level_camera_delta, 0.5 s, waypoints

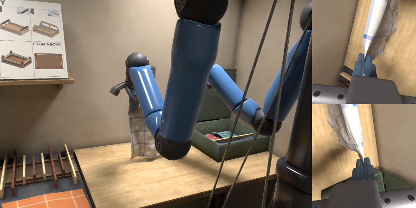R 115 294 1121, -37 86 35, -38 -48 79, 3. L -74 295 1019, -7 85 51, 46 48 -74, 3. Base. Camera 549, 1 26 97, 100 -5 0

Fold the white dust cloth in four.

R508477498504504504499 L504477504506503501499 B500500500
